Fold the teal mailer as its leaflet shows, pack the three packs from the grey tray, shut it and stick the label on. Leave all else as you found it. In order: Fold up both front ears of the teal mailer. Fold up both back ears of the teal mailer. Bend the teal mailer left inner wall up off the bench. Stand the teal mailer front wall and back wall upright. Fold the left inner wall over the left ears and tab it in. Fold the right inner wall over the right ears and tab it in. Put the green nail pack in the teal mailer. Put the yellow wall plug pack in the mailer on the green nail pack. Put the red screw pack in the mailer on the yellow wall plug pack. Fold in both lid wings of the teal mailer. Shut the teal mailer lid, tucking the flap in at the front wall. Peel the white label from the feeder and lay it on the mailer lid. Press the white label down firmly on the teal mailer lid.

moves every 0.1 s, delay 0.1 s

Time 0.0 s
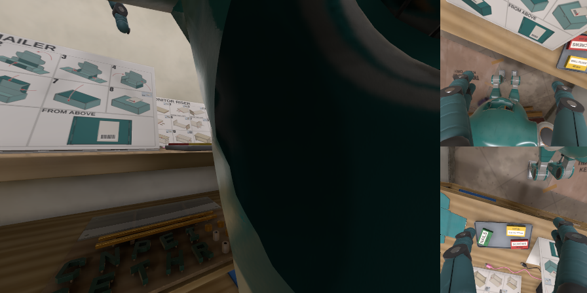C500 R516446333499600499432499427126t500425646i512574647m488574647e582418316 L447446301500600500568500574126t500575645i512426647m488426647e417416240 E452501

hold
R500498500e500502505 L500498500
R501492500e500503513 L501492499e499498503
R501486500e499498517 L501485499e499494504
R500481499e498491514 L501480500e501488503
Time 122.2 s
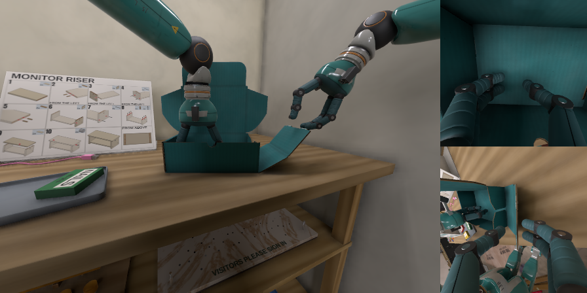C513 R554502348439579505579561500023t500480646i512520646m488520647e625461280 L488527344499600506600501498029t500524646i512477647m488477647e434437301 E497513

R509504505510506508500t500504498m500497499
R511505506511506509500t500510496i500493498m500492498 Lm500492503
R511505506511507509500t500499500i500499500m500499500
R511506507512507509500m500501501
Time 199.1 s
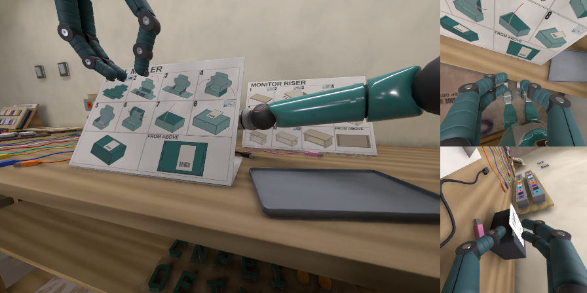C513 R486510395425515565506405530026t500478646i512521647m488521646e582486306 L469482308514598517599487497022t500520645i512481647m488481646e392422271 E497513

R483502507500504500500e480492507
R486501507500503500500e483497504
R486502505499503500500e483497504
R486500505e483495504
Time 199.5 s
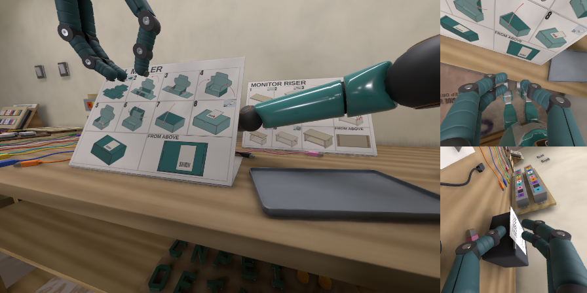C513 R479511398429516568508405530026t500478646i512521647m488521646e574484308 L469482308514598517599487497022t500520645i512481647m488481646e392422271 E497513

R488500505500502500500e485496503
R491500503
R496500502
R499500501
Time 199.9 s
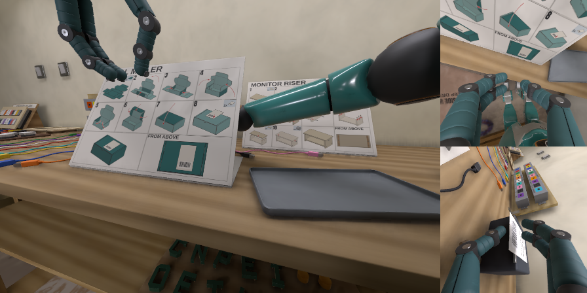C513 R476511399430516570509405530026t500478646i512521647m488521646e569483309 L469482308514598517599487497022t500520645i512481647m488481646e392422271 E497513

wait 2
Rt500506500i500495500m500495500
hold
R500499500t500506500i500495500m500495500
Rt500506500i500495500m500495500
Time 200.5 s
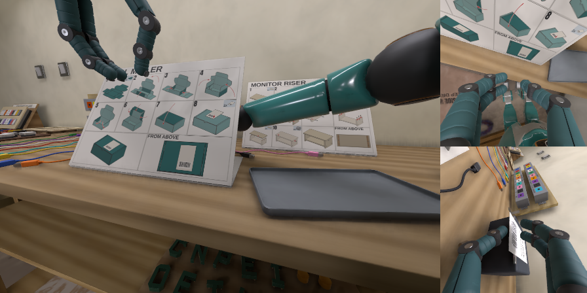C513 R476511399430516570509405530017t500483646i512517647m488517646e569483309 L469482308514598517599487497022t500520645i512481647m488481646e392422271 E497513

Rt500506500i500495500m500495500
Rt500506500i500495500m500495500
Rt500506500i500495500m500495500
Rt500506500i500495500m500495500
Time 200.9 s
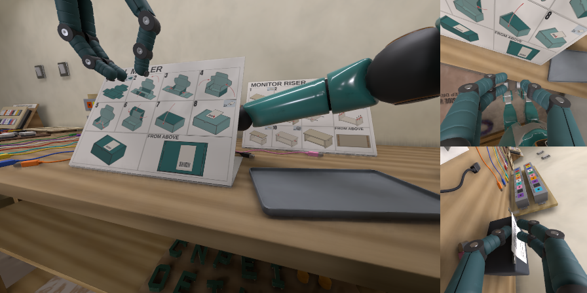C513 R476511399430516570509405530005t500490646i512512647m488511647e569483309 L469482308514598517599487497022t500520645i512481647m488481646e392422271 E497513

Ri500495500m500495500
Ri500494500m500499500
Rt500504498i500498499m500497499
Rt500505497i500499498m500496498
